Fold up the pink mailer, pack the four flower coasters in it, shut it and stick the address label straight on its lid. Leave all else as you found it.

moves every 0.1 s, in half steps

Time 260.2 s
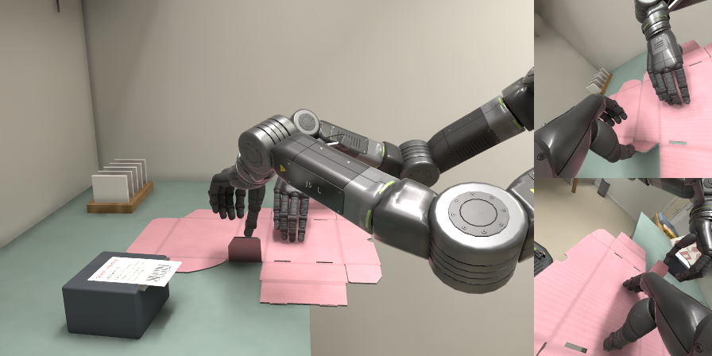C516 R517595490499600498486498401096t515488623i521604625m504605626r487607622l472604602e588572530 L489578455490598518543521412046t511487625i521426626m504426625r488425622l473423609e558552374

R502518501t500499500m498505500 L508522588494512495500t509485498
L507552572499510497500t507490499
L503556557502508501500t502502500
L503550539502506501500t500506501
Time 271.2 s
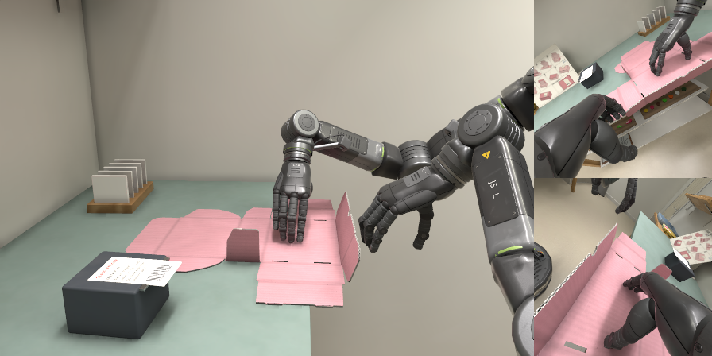C516 R517595490498600498486498401096t515491623i521604625m504606625r487607622l472604602e588572530 L553578434495599514600506495060t515491625i521416626m504415625r488415622l473413609e580577360

Rt501501500 L496544503500500509500
L488574505501500516500
L469564509501500512500
L451536514
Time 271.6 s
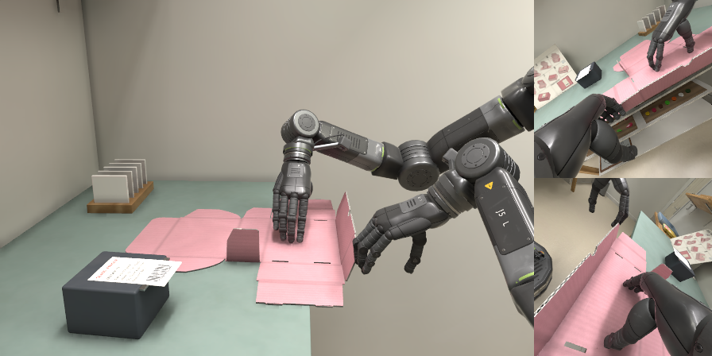C516 R517595490498600499486498401096t516491623i521604625m504606625r487607622l472604602e588572530 L549590435488598514599513495060t515491625i521416626m504416625r488415622l473413609e587580355

Rt501501500m502492502 L438510525501500503500e479492516
R506516505 L435494537
L445488553
Rt501500500 L465490567
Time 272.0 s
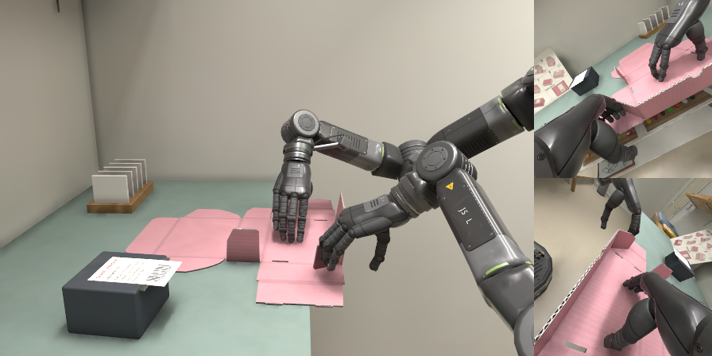C516 R517595490498600498486498401096t516492623i521604625m504606625r487607622l472604602e588572530 L536591442487598515599514495060t515491625i521416626m504415625r488415622l472413609e581579363

L489494573
L510498570i500499499
Rm502492503 L527502558
L537504543e497508538
